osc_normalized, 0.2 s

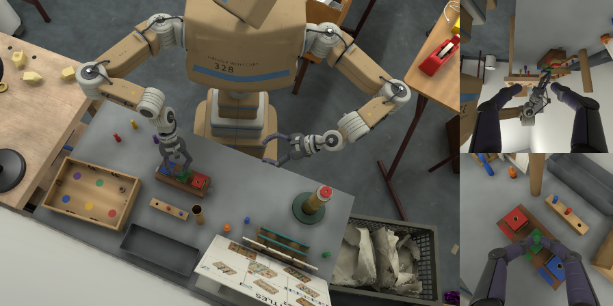R 460 -199 897, 52 23 -83, 42 -91 1, 5, tips 0 -10 144, 0 11 145. L 394 99 981, -1 -86 -52, 100 -1 0, 48, tips 0 32 146, 0 -32 146. Base. Camera 845 -23 2100, -36 0 -93, -5 100 2

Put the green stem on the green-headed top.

[-0.006, 0.001, -0.020, 0.000, 0.000, 0.000, 1.00, 0.000, 0.000, 0.000, 0.000, 0.000, 0.000, 0.000, 0.000, 0.000, 0.000, 0.000, 0.000, 0.24, 0.000, 0.000, 0.000, 0.000, 0.000, 0.000, 0.000, 0.000, 0.000]
